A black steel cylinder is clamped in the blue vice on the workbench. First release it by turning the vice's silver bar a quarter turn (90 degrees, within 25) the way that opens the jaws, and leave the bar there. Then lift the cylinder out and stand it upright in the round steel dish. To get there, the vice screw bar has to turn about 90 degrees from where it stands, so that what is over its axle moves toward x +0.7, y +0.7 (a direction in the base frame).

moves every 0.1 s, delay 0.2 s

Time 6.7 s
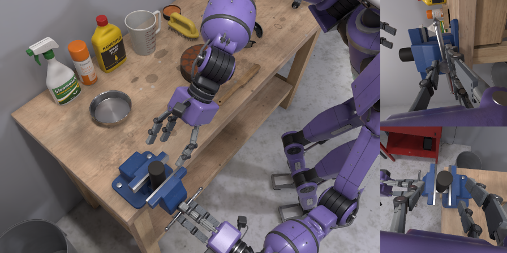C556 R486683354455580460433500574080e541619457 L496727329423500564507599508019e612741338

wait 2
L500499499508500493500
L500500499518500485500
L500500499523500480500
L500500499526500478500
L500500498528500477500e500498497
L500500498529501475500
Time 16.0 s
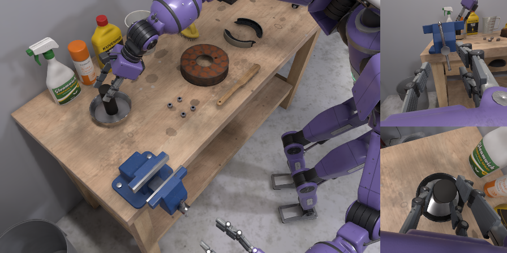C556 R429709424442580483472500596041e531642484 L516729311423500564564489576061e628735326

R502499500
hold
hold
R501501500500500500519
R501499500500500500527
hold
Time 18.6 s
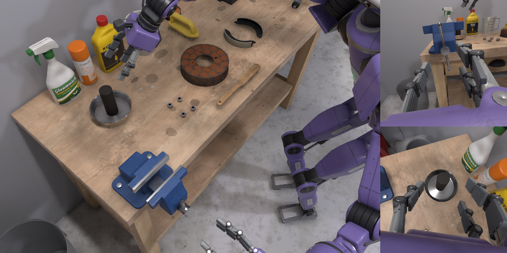C556 R444683428442580483472500596081e539622497 L516729311423500564564489576061e628735326

hold
hold
hold
hold
hold
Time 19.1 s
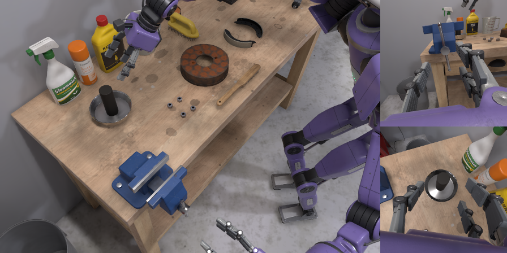C556 R444683428442580483472500596081e539622497 L516729311423500564564489576061e628735326

done
